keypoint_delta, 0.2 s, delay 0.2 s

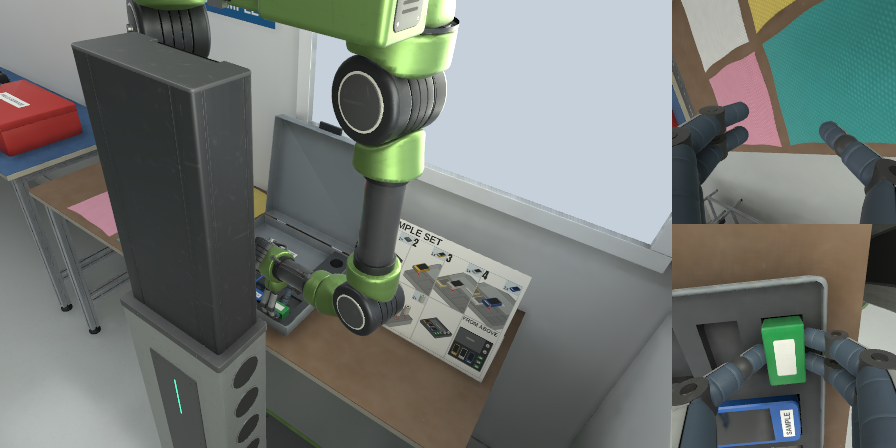R -76 929 868, -1 100 -3, -56 -3 -83, 26, tips 0 -21 144, 12 22 146, -12 22 146. L -458 797 1165, -27 81 52, 39 58 -71, 60, tips 0 39 146, 12 -38 147, -12 -38 147. Base. Camera 982, 5 59 81, 100 -9 0

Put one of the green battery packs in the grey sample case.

R500501500503501503498500495t500497500i500502500m500502500 L500500500498498503501503497t500500500i500500500m500500500
